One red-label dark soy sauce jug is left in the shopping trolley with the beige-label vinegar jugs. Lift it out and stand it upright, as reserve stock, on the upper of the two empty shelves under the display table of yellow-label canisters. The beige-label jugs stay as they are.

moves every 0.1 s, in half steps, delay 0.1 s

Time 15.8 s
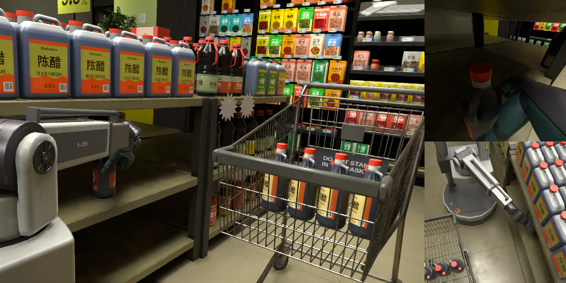C511 R413590558447585507516502599093t515490622i522603619m504605623r488606620l472602598e433547502

R594482475
R597482463
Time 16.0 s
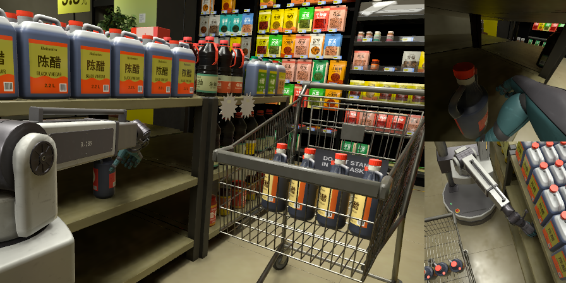C511 R421589556447585507516502599093t515490622i522603619m504605623r488606620l472602598e441546500

R594484454
R585486453
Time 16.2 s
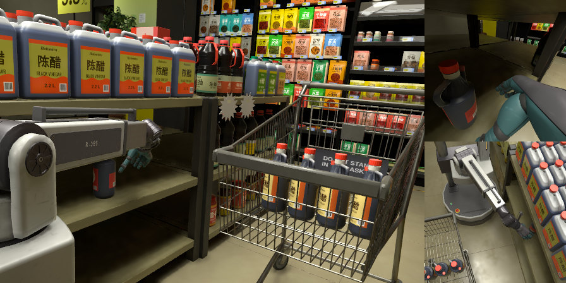C511 R431587551447585507516502599093t515490622i522603619m504605623r488606620l472602598e449544495

R574488458
R558492466
